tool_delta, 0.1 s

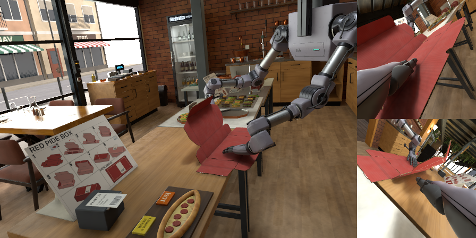R 170 487 1631, -3 99 -13, -20 -13 -97, 29, tips 55 104 74, 30 143 97, 5 153 101, -20 145 97, -44 122 85. L 245 577 1141, -13 96 23, 43 26 -86, 30, tips 56 -104 74, 30 -143 97, 5 -154 101, -20 -144 98, -44 -122 86. Base. Camera 1339, -3 27 96, 99 11 0

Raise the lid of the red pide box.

R512546506497501500499i500500500m500500500r500500501l500500500 L504507511491502498485i499505506m500520518r501504504 B500500500
